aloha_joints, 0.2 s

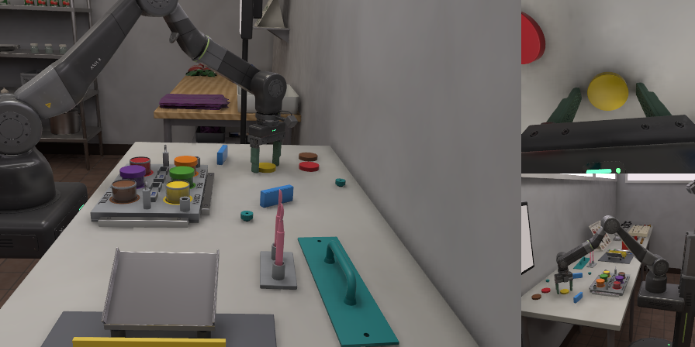R joints -27 56 63 0 61 70, 643 225 874, 0 0 -100, -69 -73 0, 82. Torso joints 453. Base. Camera 558 -970 1268, 6 94 -33, 100 -5 4
[-0.473, 0.976, 1.095, 0.000, 1.072, 1.229, 0.74, 0.453, 0.000, 0.000, 0.000]

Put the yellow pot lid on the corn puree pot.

[-0.472, 0.975, 1.099, 0.003, 1.064, 1.227, 0.50, 0.453, 0.000, 0.000, 0.000]
